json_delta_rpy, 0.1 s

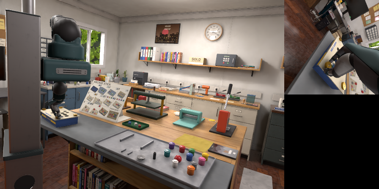R 108 388 75, 28 9 -96, -24 97 3, 11, tips 15 28 125, 15 65 126, 6 43 75. Base. Camera -138 -836 452, 58 80 -16, 82 -57 9

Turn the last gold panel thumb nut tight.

{"arm": {"rotation": {"roll": -0.2, "pitch": 0.2, "yaw": -0.2}, "grip": 0.00, "thumb": {"thumb_x": 0.5, "thumb_y": 6.1, "thumb_z": -1.9}, "index": {"index_x": 1.0, "index_y": -6.3, "index_z": -1.9}, "middle": {"middle_x": 0.0, "middle_y": 0.0, "middle_z": -1.1}}}
